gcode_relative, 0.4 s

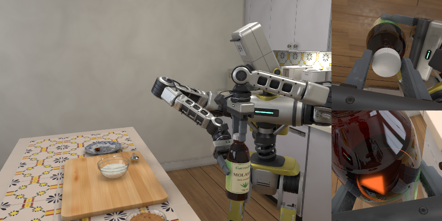R 416 -28 133, 61 61 -52, 71 -71 0, 79. L 413 -31 256, 1 0 -100, -78 -63 0, 44. Camera 1367 199 568, -86 -46 -22, -47 88 -2

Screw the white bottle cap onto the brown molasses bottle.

T1 G91 G1 X0.0 Y0.0 Z0.0 A0.0 B0.0 C0.0 S69.0
T2 G91 G1 X-0.2 Y0.5 Z-0.4 A0.0 B-0.1 C2.2 S49.3
